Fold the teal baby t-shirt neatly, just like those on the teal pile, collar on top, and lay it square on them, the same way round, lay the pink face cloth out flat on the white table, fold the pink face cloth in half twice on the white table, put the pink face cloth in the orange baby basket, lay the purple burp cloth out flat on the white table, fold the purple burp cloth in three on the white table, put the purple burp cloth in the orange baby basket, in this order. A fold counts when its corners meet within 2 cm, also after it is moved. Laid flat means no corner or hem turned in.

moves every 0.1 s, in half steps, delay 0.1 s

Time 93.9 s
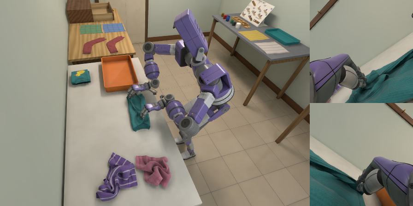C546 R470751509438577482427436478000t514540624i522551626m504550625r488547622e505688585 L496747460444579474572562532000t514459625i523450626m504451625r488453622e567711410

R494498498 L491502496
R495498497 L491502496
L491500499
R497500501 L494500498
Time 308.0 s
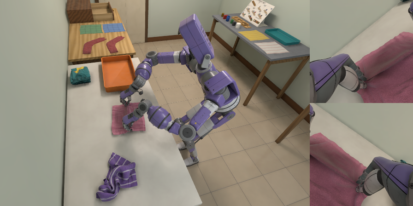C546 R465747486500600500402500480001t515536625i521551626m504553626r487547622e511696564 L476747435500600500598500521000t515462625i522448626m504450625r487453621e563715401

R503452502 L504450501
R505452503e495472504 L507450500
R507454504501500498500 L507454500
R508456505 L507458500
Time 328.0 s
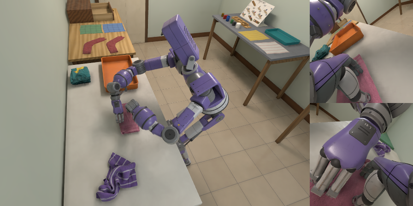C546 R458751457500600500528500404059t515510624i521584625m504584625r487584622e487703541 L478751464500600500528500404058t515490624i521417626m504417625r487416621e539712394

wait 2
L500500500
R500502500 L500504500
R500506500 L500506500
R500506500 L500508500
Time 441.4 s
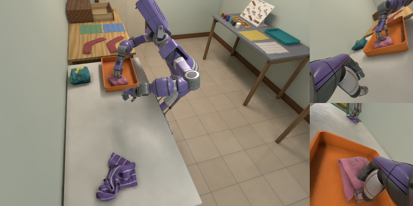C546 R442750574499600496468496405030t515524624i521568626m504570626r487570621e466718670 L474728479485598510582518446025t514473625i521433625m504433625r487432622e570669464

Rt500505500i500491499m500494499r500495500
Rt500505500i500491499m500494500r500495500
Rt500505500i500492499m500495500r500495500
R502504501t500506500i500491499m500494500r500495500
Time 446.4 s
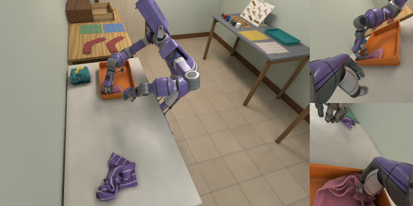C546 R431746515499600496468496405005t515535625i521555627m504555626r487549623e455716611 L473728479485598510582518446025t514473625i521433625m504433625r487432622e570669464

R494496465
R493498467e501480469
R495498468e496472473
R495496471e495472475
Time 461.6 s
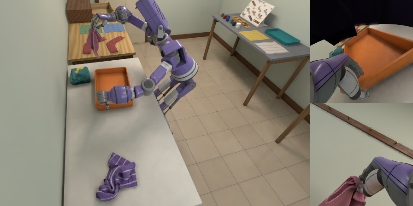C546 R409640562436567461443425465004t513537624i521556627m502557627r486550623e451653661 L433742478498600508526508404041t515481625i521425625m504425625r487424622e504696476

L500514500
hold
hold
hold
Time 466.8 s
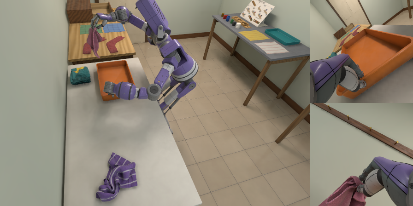C546 R409640562436567461443425465004t513537624i521556627m502557627r486550623e451653661 L438745506497600509526510404000t516459624i521445626m505444625r487443621e514704472

L503500528
L502500530501498498500
L501500532
L503500528
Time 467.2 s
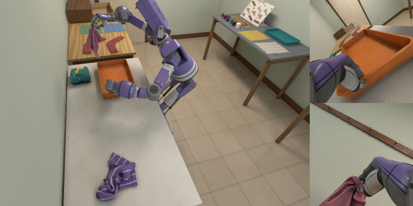C546 R409640562436567461443425465004t513537624i521556627m502557627r486550623e451653661 L438745512498600509526510404000t516459624i521445626m505445625r487443621e514704472

L503500528
L503500528
L502500530
L500500529
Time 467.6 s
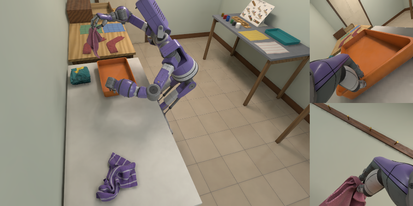C546 R409640562436567461443425465004t513537624i521556627m502557627r486550623e451653661 L439745518498600510527510404000t516459624i521445626m505445625r487443621e514705473

L499500531502498501500
L500500529
L501500527
L500500522
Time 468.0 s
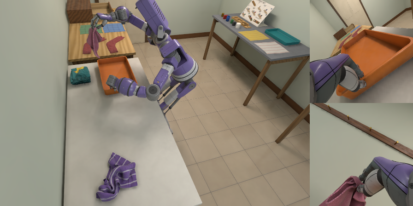C546 R409640562436567461443425465004t513537624i521556627m502557627r486550623e451653661 L439745524497599510527510404000t516459624i521445626m505445625r487443621e513706474

L500500519
L501500513
L500500507
hold
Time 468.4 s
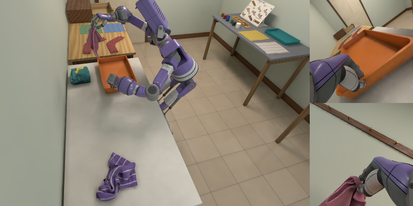C546 R409640562436567461443425465004t513537624i521556627m502557627r486550623e451653661 L439745527497599510528510404000t516459624i521445626m505445625r487443621e512706474

hold
hold
hold
L500500500498502499500
L500500500498504499500
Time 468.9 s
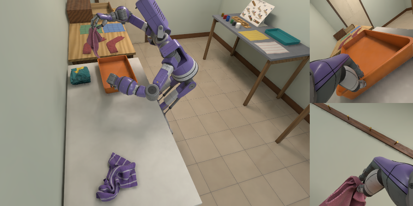C546 R409640562436567461443425465004t513537624i521556627m502557627r486550623e451653661 L439745528497599510527511404000t516458624i521444626m505445625r487443621e512707475

L500500500500506500500
L500500500500508500500
L500500500499508502500
L500500500499508502500
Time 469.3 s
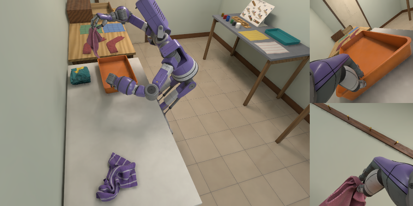C546 R409640562436567461443425465004t513537624i521556627m502557627r486550623e451653661 L439745528498600510523510403000t516458624i521444626m505445625r487443621e511707475

L501500498500508500500
L500500500500508500500
L500500500500508500500
L500500500500508500500
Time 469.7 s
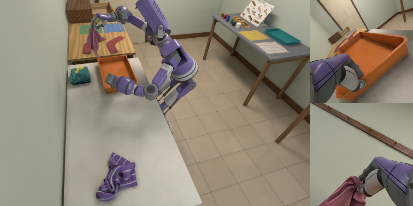C546 R409640562436567461443425465004t513537624i521556627m502557627r486550623e451653661 L439745528498600510517510402000t516458624i521444626m505445625r487443621e510706476

L500500500500508500500
L500500500500506500500
hold
Lt500486494i500511496m499502499
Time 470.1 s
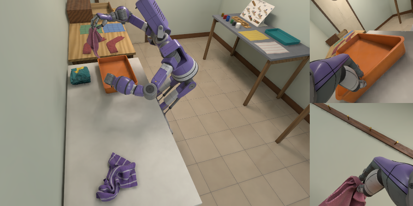C546 R409640562436567461443425465004t513537624i521556627m502557627r486550623e451653661 L439745528499599510513510401000t517458624i521443626m505445625r487443621e509707477

hold
hold
Lt499493498i499506498m500501500
L500498500500498500500t499500500i499500500m501500500
L500498500500494500500t500501500i499499500m501499500r500499500
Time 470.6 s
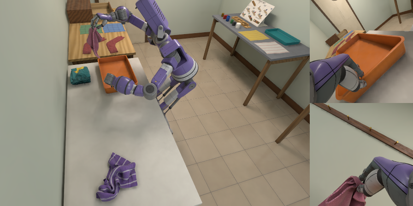C546 R409640562436567461443425465004t513537624i521556627m502557627r486550623e451653661 L439745528499599510513510401000t517459624i521443626m504445625r487443621e508707477

L501498498500490500500t500501500i500498500m501498500r500498500e508494491
L503498499500490500500t500502500i500498500m500497500r500497500e511494490
L502498501500490500500t500502500i500497500m500497500r500496500e510496492
L500500500500492500500t499509500i500493499m500492500r500491501
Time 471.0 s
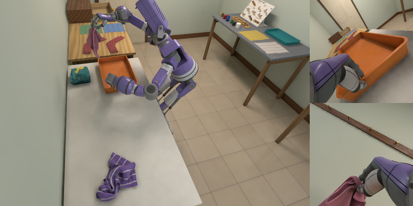C546 R409640562436567461443425465004t513537624i521556627m502557627r486550623e451653661 L439745528498600510519510402004t517461624i521441626m505443625r487441621e510706475

Lt499515500i500489499m500487500r500486501
L500498500500498500500t499516500i500488499m500487500r500486501
Li500492500r500493500
L500500500
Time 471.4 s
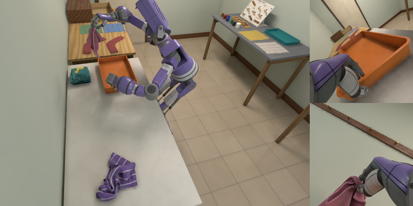C546 R409640562436567461443425465004t513537624i521556627m502557627r486550623e451653661 L439744528498600510522510403032t515476624i521429625m504429625r487426622e511706475

Lr500501500
L500498500t500502500i500499500m500498500r500499500
L500488500500498500500t500507500i500493500m500493500r500494500
L500476500t500513500i500488500m500488500r500488500
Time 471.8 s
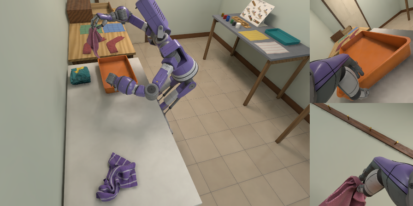C546 R409640562436567461443425465004t513537624i521556627m502557627r486550623e451653661 L439744527498600510523510403038t515480624i521426625m504426625r487426622e511706475

L501464498500496500500
L501454498502492501500i500494500
L501452496503488499500
L501454491503486499500
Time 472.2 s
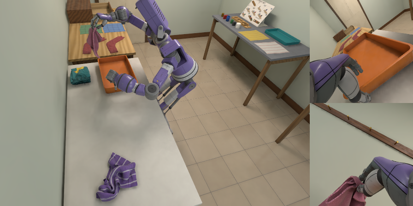C546 R409640562436567461443425465004t513537624i521556627m502557627r486550623e451653661 L439736527497599510527511404061t515491624i521415625m504415625r487414622e511703473

L500462488504484501500
L501468484505480503500
L503472478505476503500
L502476475506474502500
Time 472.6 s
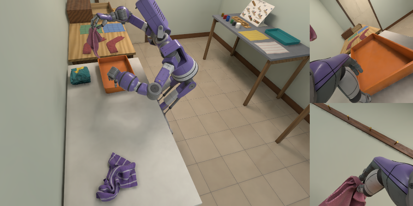C546 R409640562436567461443425465004t513537624i521556627m502557627r486550623e451653661 L439728524494599512539514409062t515492624i521415625m504415625r487414622e515700471

L501478472508472503500
L501480472508472505500
L501482469508470505500e544484481
L500482471508470505500
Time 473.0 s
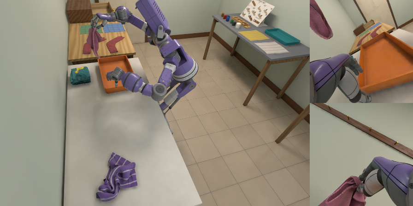C546 R409640562436567461443425465004t513537624i521556627m502557627r486550623e451653661 L439724519489598516556520419062t515492624i521415625m504415625r487414622e522698467

L499482473507472507500
L499484476507474507500
L498484477507474504500
L496484481507476504500
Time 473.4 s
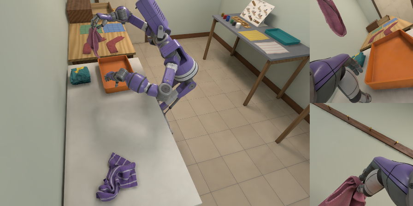C546 R409640562436567461443425465004t513537624i521556627m502557627r486550623e451653661 L439720513481596518570526433062t515492624i521415625m504415625r487414622e531695464

L493484481508476505500
L493484481511478505500
L494486480512480503500
L493486481513480502500
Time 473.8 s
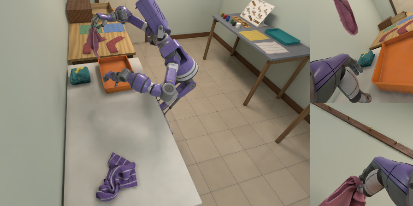C546 R409640562436567461443425465004t513537624i521556627m502557627r486550623e451653661 L437717509475594521579533448062t515492624i521415625m504415625r487414622e536694462

L490488482513480502500
L490488482514482504500
L491490485514484504500
L493492486512486503500
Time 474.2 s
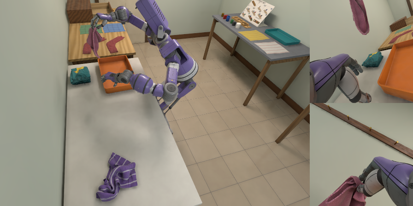C546 R409640562436567461443425465004t513537624i521556627m502557627r486550623e451653661 L435714506470591527584539463062t515492624i521415625m504415625r487414622e539693462

L493494488508490503500
L495496492505492503500
L497498498503496502500
hold
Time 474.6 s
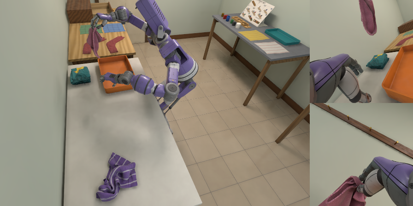C546 R409640562436567461443425465004t513537624i521556627m502557627r486550623e451653661 L434713504466589530586542471062t515492624i521415625m504415625r487414622e541692462

hold
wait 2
B499503500
B499506500
B498510500
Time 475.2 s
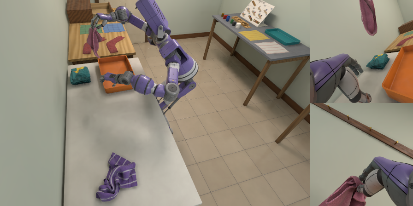C546 R410640562436567461443425465004t513537624i521556627m502557627r486550623e451653660 L434713504466589530586542471062t515492624i521415625m504415625r487414622e541692461

B497513500
B496517500
L501500498 B496520500
B495522500
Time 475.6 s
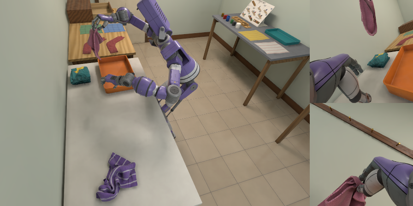C546 R413640557436567461443425465004t513537624i521556627m502557627r486550623e454653656 L437713498466589530586542471062t515492624i521415625m504415625r487414622e544692457

B494525500
B494527500
B493530500
B493533501
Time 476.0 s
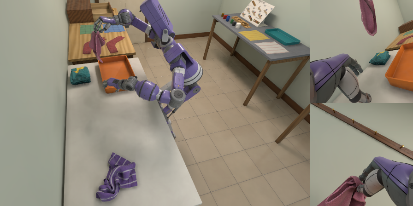C546 R418640547436567461443425465004t513537624i521556627m502557627r486550623e459653647 L443713489466589530586542471062t515492624i521415625m504415625r487414622e549692448

B492535501
B492536500
B491537500
B491539500
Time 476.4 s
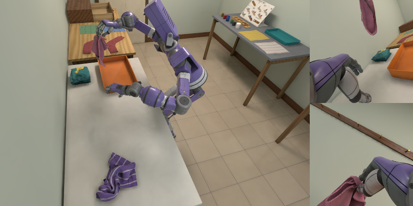C546 R425640534436567461443425465004t513537624i521556627m502557627r486550623e466653634 L450713475466589530586542471062t515492624i521415625m504415625r487414622e556692435

B491540500
B491541500
B491540500
B491541501
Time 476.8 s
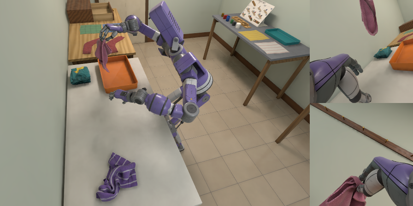C546 R434640518436567461443425465004t513537624i521556627m502557627r486550623e474653619 L458713460466589530586543471062t515492624i521415625m504415625r487414622e564692420

B491541501
B491541500
B491541500
B491539500
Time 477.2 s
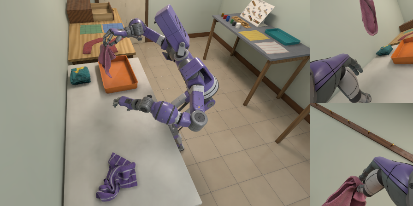C546 R442640503436567461443425465004t513537624i521556627m502557627r486550623e482653604 L467713445466589530586542471062t515492624i521415625m504415625r487414622e573692405

B492537500
B492536500
B492534500
B493532500
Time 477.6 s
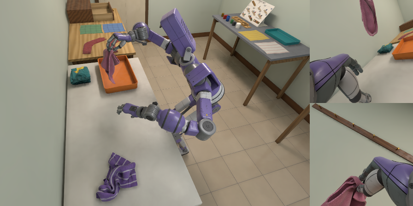C546 R450640489436567461443425465004t513537624i521556627m502557627r486550623e490653590 L475713431466589530586543471062t515492624i521415625m504415625r487414622e581692391

B493531500
B494528501
B494525501
B495522500
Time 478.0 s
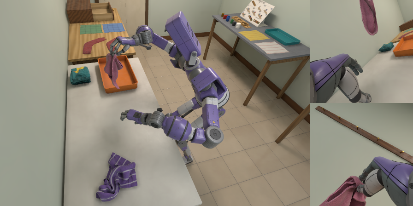C546 R456640478436567461443425465004t513537624i521556627m502557627r486550623e497653578 L481713420466589530586543472062t515492624i521415625m504415625r487414622e588692379

B496519500
B497516500
B497513500
B497510500
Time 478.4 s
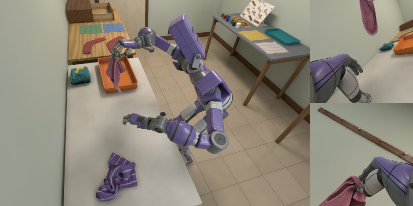C546 R460640471436567461443425465004t513537624i521556627m502557627r486550623e501653571 L485713413466589530586543472062t515492624i521415625m504415625r487414622e592692372

B498506500
hold
hold
hold
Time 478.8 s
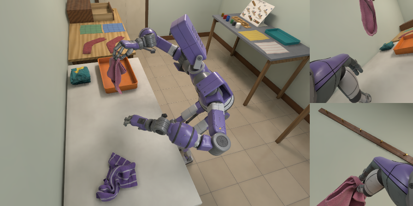C546 R461640469436567461443425465004t513537624i521556627m502557627r486550623e502653568 L486713411466589530586543471062t515492624i521415625m504415625r487414622e593692369

hold
hold
hold
hold
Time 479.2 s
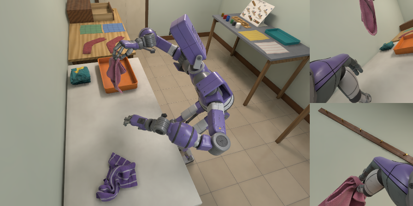C546 R461640469436567461443425465004t513537624i521556627m502557627r486550623e502653568 L486713411466589530586542471062t515492624i521415625m504415625r487414622e593692369

hold
hold
hold
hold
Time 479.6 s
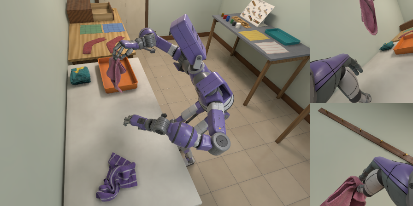C546 R461640469436567461443425465004t513537624i521556627m502557627r486550623e502653568 L486713411466589530586542471062t515492624i521415625m504415625r487414622e593692369

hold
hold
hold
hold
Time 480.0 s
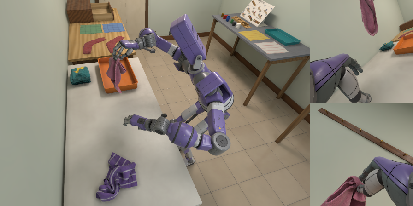C546 R461640469436567461443425465004t513537624i521556627m502557627r486550623e502653568 L486713411466589530586542471062t515492624i521415625m504415625r487414622e593692369

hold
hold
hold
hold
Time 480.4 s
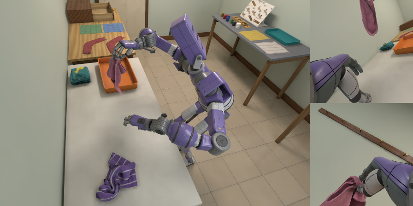C546 R461640469436567461443425465004t513537624i521556627m502557627r486550623e502653568 L486713411466589530586542471062t515492624i521415625m504415625r487414622e593692369

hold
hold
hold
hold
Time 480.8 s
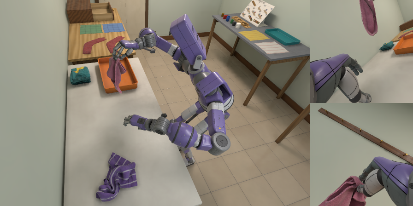C546 R461640469436567461443425465004t513537624i521556627m502557627r486550623e502653568 L486713411466589530586542471062t515492624i521415625m504415625r487414622e593692369

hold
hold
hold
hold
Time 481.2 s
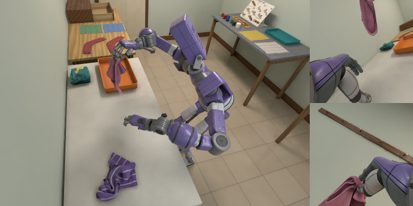C546 R461640469436567461443425465004t513537624i521556627m502557627r486550623e502653568 L486713411466589530586542471062t515492624i521415625m504415625r487414622e593692369

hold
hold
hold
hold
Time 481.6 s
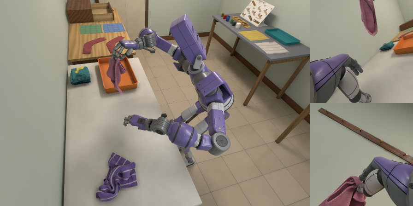C546 R461640469436567461443425465004t513537624i521556627m502557627r486550623e502653568 L486713411466589530586542471062t515492624i521415625m504415625r487414622e593692369

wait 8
Lt500498500r500501500
R497506498 Lt500494500i500505500m500505500r500505500
R493512496 L499502502
R490522493500502500500 Lt500495500i500505500r500505500
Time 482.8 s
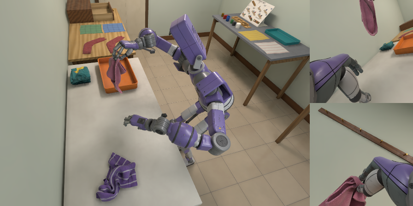C546 R461641469436567461443426465004t513537624i521556627m502557627r486550623e502653568 L486713411466589530586543471056t515489624i521417625m504418625r487417622e593692369

R487528491 L496504502498502499500t500496500i500505500m500505500r500505500
R485534490501502498500 L495504504t500501500i500501500m500501500
R482538491 L494504506497502501500t500493500i500504500m500502500
R482540491501502498500 L495504504t500499500i500502500m500502500
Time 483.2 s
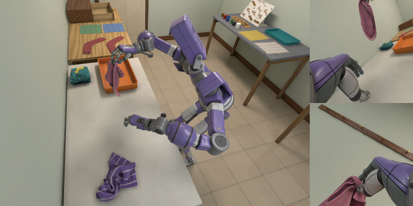C546 R458647467437568462442426465004t513537624i521556627m502557627r486550623e501656567 L485713412466589529586542470049t515486624i521422625m504422625r487422622e592693370

R482544491 L497506505497502498500t500495500i500503500m500502500
R482542491500502500500t507535483e494516494 L497506505497502498500t500488498i500508499m500505499
R484542492498502499500 L494506506t499500500i500500499m499500500
R485540493499502497500 L494504506497502501500t500503500i500498500
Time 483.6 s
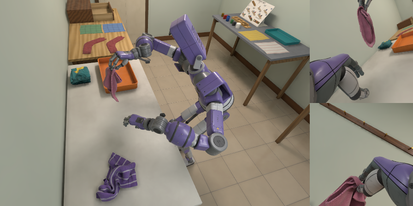C546 R454656465437568463441427465004t512537624i521556627m502557627r486550623e499660565 L484715413467590528586541468035t515476624i521428625m504425625r487423622e591694370

R485542493501502498500 L496504507m500498501
R487542494 L496504507497502498500
R490544493500502500500 L495506508497502498500
R492544495 L495506508
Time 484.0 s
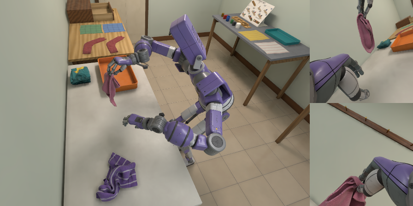C546 R452665464437569464440428466004t512537624i521556627m502557627r486550623e498665564 L483716414468591526585539466043t515482624i521424625m504424625r487423622e589695370

R491544496500502500500e498514496 L496506507498502499500
R492544497500502500500e498516496 L496506507497504498500
R496542499500502500500 L495506508
R498546499 L496508509497502498500
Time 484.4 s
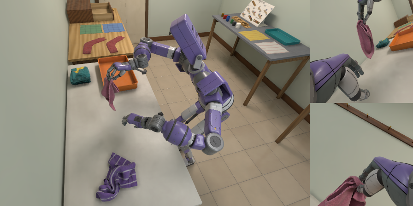C546 R450674463437569465439428467004t512537624i521556627m502557627r486550623e497669564 L482717416470592525585538464043t515482624i521424625m504424625r487423622e587695371

R498540499500502500500 L495504508497502501500
R498544499 L495506508497504501500
R499546502500502500500 L495506508497502498500
R499548502e501522503 L496506509497502498500
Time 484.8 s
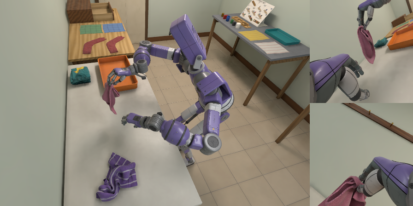C546 R450683463437570466439428467004t512537624i521556627m502557627r486550623e497675563 L481718417471593524585537461043t515482624i521424625m504424625r487423622e584697371

R498548503500504500500 L496506509497502498500
R498546503 L496506509497504498500
R501546503 L493506510
R499544504500502500500 L494508513497502498500
